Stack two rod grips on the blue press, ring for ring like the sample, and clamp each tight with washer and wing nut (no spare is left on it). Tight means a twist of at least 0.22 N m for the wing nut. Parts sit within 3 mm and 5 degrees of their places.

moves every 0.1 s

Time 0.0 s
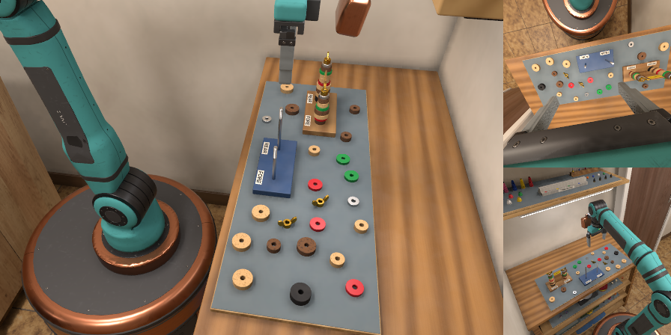C545 R515597413500600500512500599110

R499499500500500500460
R500504504500500500460
R501511510500500500460
R503524519500500500464
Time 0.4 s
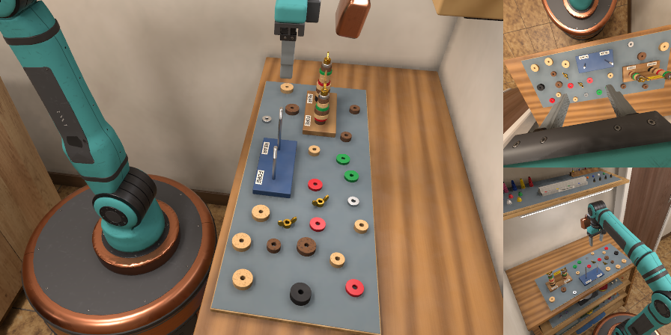C545 R515598414500600500512500599058

R505535527
R507545534
R509550538
R508549538
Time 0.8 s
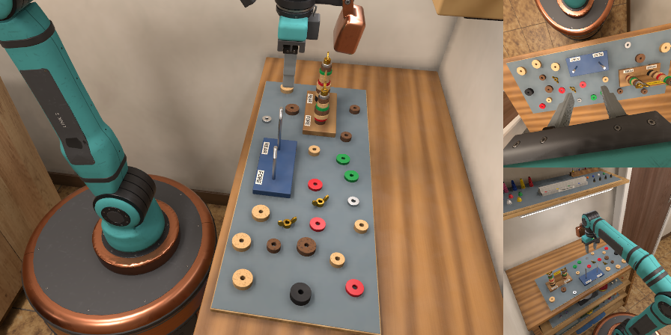C545 R518612424499600500512500599050

R507544534
R505534527
R503525520
R502515513
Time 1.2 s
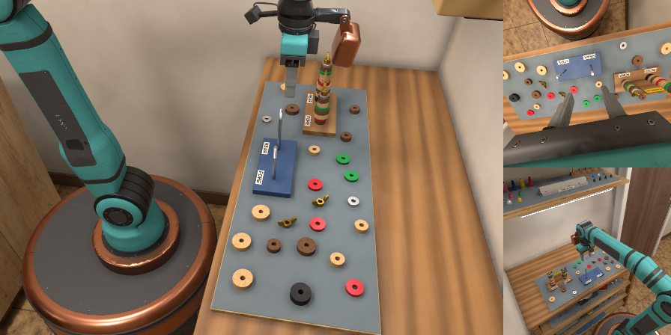C545 R520623432499600500512500599050

hold
hold
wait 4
R498499500
R498498500
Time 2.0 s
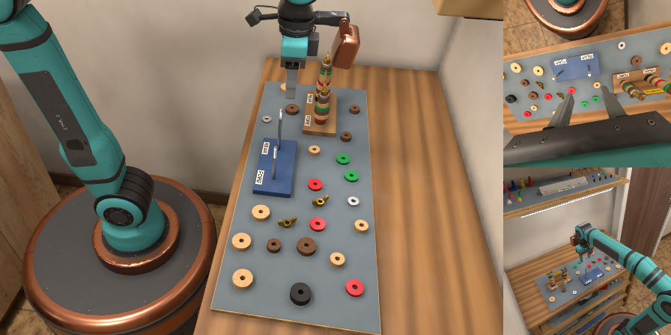C545 R520624434500600500512500599050

hold
hold
hold
R499499499
R499500492500498500500
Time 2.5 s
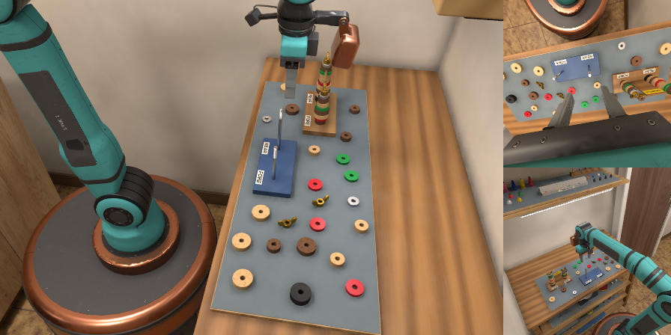C545 R520624433500600500512500599050

R499502481500495501500
R499509464500490503500
R499516450500486506500
R500523438500481508500
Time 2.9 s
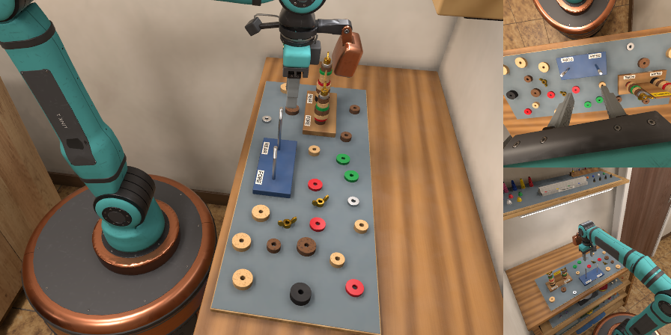C545 R520626425497600500504500600050

R500526433499478509500
R499527432498476509500
R499526433498475509500
R499525436497475509500
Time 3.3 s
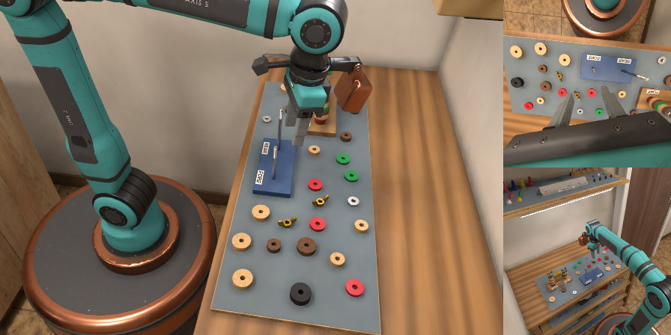C545 R520634405488599498481500598050

R499525437496475509500
R499524438495475509500
R499524439495475509500
R499524439494474509500
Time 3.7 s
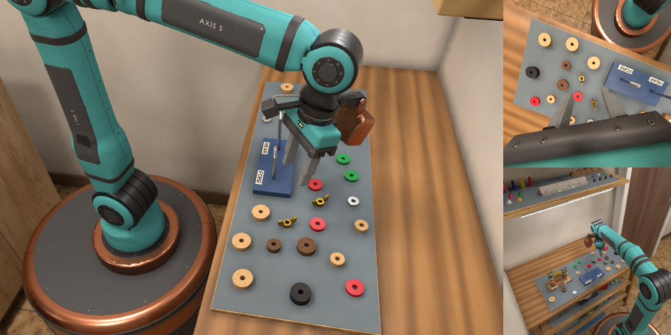C545 R520642386480598490456500590050

R500524438494474508500
R500525436493474508500
R500526434493475507500
R500527431492475507500
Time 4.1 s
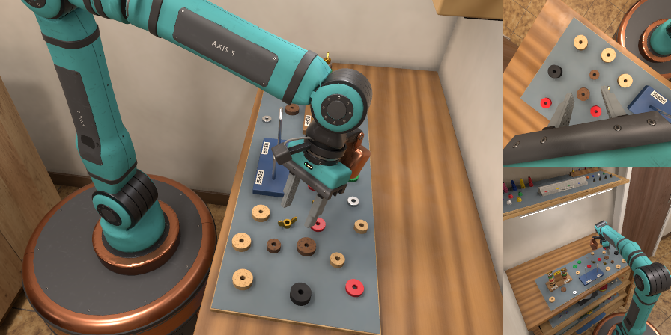C545 R520650367476595479433500575050

R500528430492477506500
R500526435493479505500
R500525445494483504500
R500522463
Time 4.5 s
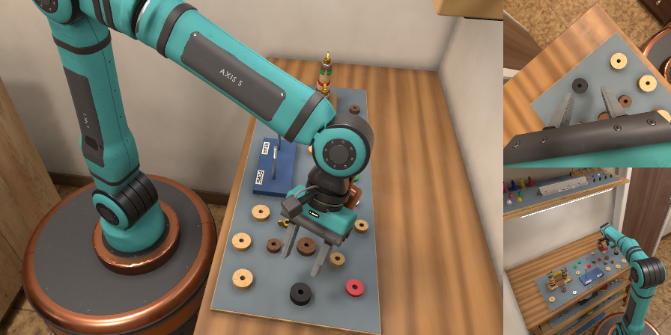C545 R520659346477592468418500558050

R500520480497494501500
R500514493
hold
hold
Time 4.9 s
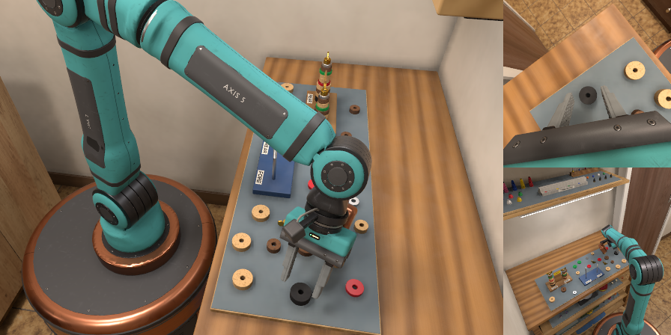C545 R520664341477591465416500553050

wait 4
R500498501
hold
hold
R500507502
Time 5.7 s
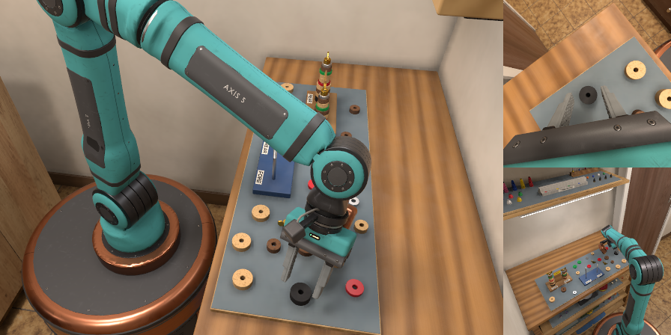C545 R520665341478591464415500553050

R500515502
R500520501
R500519501
R500513501
